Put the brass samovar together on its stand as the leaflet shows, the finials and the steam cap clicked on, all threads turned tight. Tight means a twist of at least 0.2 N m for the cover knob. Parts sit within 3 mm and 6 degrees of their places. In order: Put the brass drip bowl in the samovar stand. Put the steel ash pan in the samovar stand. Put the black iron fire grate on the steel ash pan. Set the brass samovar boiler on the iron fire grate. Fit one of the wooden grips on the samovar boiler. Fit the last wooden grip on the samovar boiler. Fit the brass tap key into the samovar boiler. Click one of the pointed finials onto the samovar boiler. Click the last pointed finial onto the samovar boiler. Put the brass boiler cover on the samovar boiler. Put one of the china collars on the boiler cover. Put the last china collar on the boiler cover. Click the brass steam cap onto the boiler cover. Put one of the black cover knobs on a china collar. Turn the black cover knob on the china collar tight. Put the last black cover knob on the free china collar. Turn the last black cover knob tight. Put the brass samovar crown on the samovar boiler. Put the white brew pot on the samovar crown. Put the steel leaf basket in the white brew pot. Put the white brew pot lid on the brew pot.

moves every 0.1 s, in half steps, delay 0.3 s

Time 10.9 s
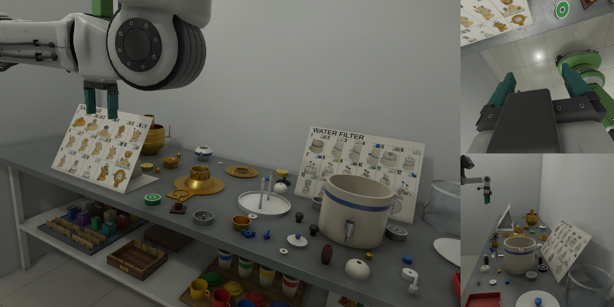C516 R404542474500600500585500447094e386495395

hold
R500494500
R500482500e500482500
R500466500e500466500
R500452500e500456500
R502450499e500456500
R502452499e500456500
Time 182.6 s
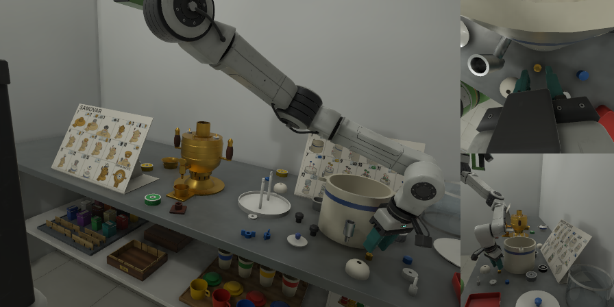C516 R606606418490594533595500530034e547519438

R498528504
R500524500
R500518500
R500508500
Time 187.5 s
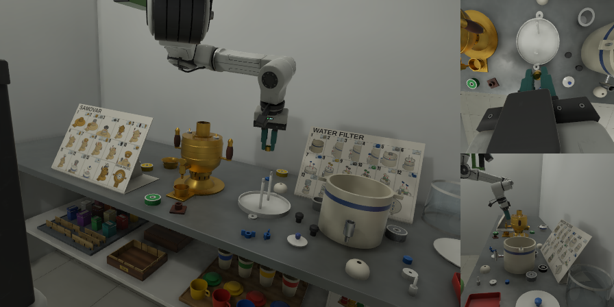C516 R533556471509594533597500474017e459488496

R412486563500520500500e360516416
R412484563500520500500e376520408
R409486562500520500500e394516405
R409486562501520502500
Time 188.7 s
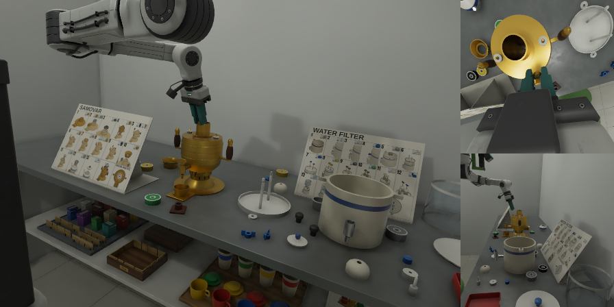C516 R477548509522594526578500437017e393485453

hold
hold
hold
R503506501
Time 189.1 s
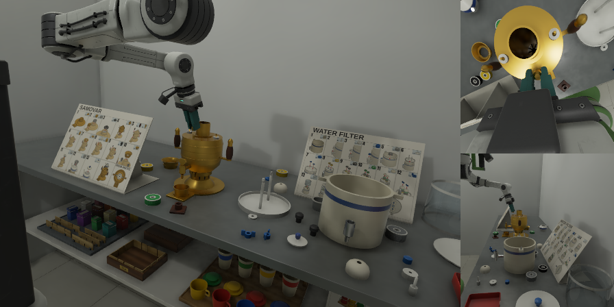C516 R473555512523594525573500432017e392488450

R503512501
R501516502
R500514500
R500512500
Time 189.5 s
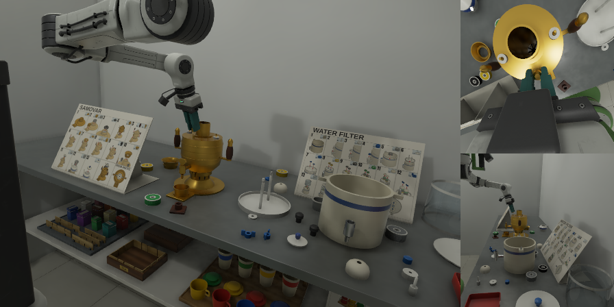C516 R473556512523594525573500432017e393489451

R500510500
R500508500
R502508499
R500508500
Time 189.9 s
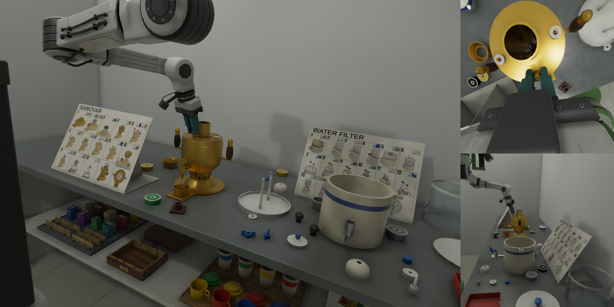C516 R473559513523594525573500432017e393490451

R500508500
hold
hold
hold
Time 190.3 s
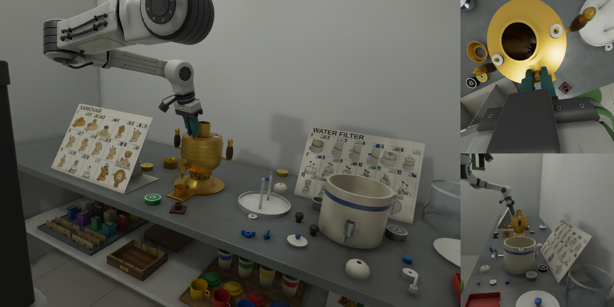C516 R473561513523594525573500432017e393492451

R500504500
R500506500
R500510500
R500512500
R500514500
R500516500
hold
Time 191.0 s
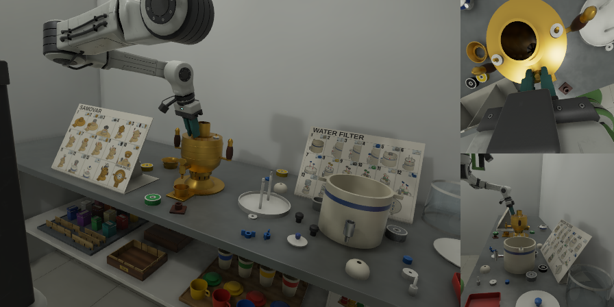C516 R473561513523594526573500432017e393492450

hold
R502508499
R502504499
R502500499
R502496499
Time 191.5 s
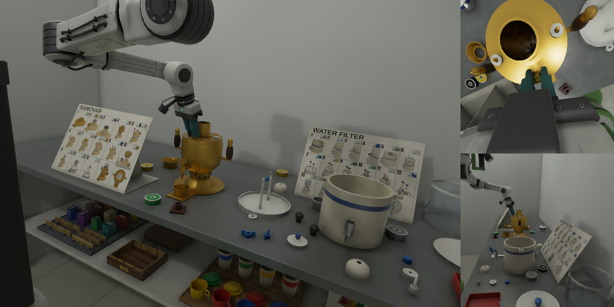C516 R473562513523594526573500432017e393493450

R502494499
hold
hold
hold
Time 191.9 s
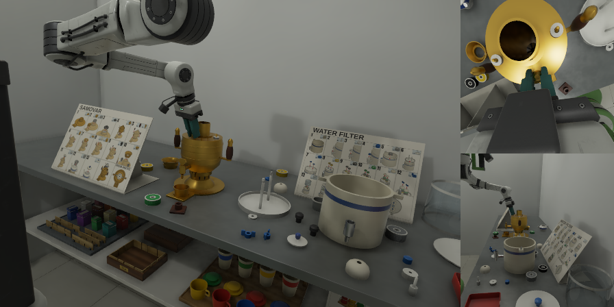C516 R473562512523594525573500432017e393493450

R500498500502500499509
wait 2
R499498498500500500500
R499494498
R500492500
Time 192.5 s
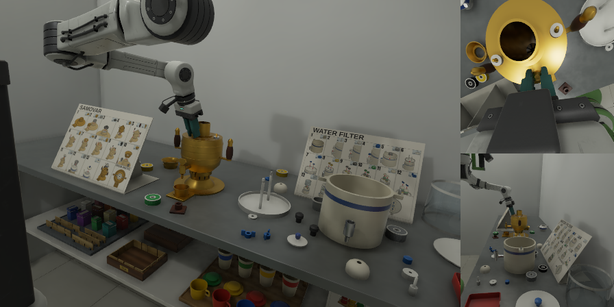C516 R473561512523594525573500432017e393492450

hold
hold
hold
R500502500
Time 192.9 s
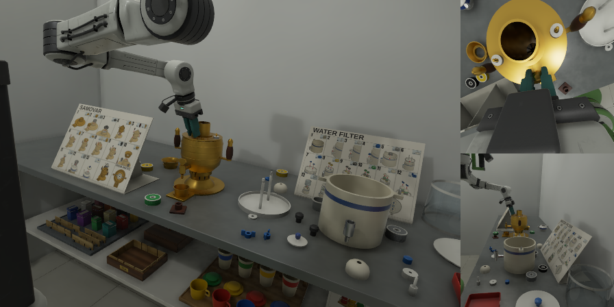C516 R473561512523594525573500432017e393492450

R500504500500500500510
R500504500500500500509
hold
hold
hold
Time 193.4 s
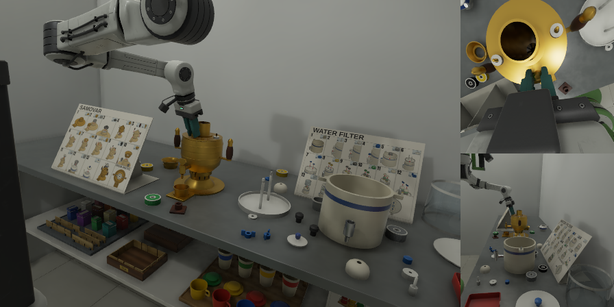C516 R473561512523594525573500432017e393492450

hold
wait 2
R501478497e496480501
R501454497500500500516
R505436497
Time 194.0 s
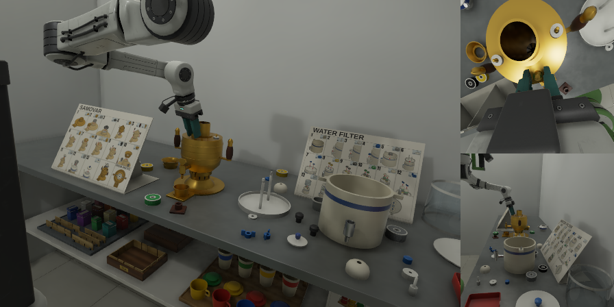C516 R473561513523594525573500432026e393493450

R514434493
R537448480500502500500
R561472465500506500500e518482534
R579502456500506500500e532520543
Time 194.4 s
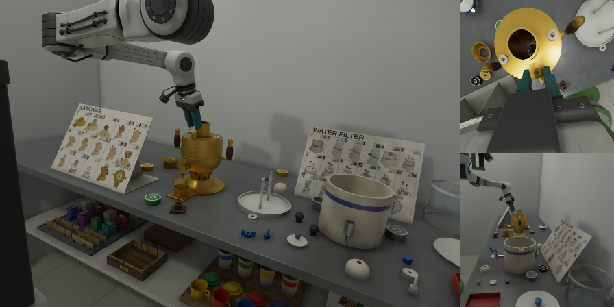C516 R474551512523594525573500432032e393487451

R587524453500506500500e540554545
R590534451499506498500
R591536450500506500500
R590538448500506500500
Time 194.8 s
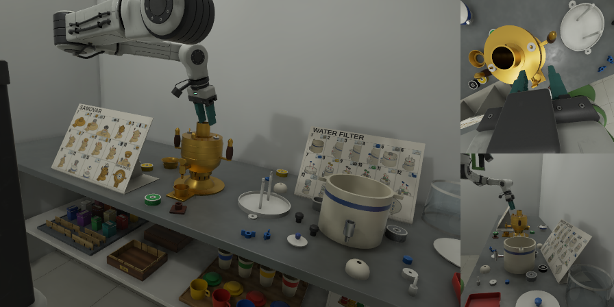C516 R490549503524594524571500429042e399489460

R590538448500508500500
R590538448500508500500
R591538450500506500500e587540552
R593538448500506500500e592540549
